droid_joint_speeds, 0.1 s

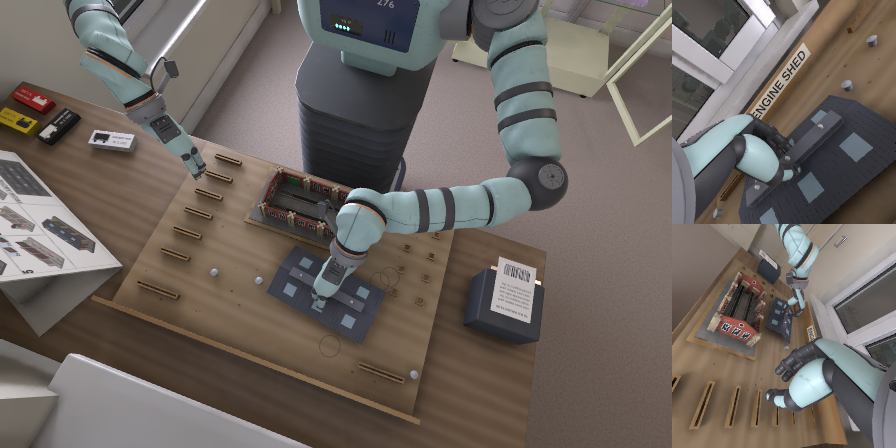R joints 57 84 -43 119 115 -62 2, 469 -227 158, 0 0 -100, 50 87 0, 21, tips 12 23 104, 18 56 106, 4 56 105. L joints 74 45 -66 97 64 -80 86, 591 89 60, 0 0 -100, -99 17 0, 13, tips 13 -25 104, 17 -51 105, 4 -51 105. Torso joints 185. Base. Camera 747 132 758, -39 -9 -92, -33 94 4

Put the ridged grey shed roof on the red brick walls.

[0.00, 0.00, 0.00, 0.00, 0.00, 0.00, 0.00, 0.73, 0.000, 0.000, 0.000, 0.000, 0.000, 0.000, 0.000, 0.000, 0.000, 0.00, 0.00, 0.00, 0.00, 0.00, 0.00, 0.00, 0.99, 0.000, 0.000, 0.000, 0.000, 0.000, 0.000, 0.000, 0.000, 0.000, 0.000, 0.000, 0.000, 0.00]
